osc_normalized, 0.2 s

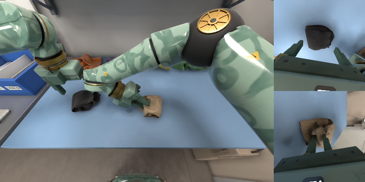R 445 -32 831, -6 -76 -65, -6 -64 76, 22. L 476 237 890, 0 -1 -100, 8 -100 1, 105. Base. Head 0 50. Camera 240 0 1167, 64 0 -77, 0 -100 0

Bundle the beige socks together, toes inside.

[-0.002, -0.011, 0.023, 0.000, 0.000, 0.000, 0.54, 0.000, 0.000, 0.000, 0.000, 0.000, 0.000, -0.92, 0.000, 0.000, 0.000, 0.000, 0.000]
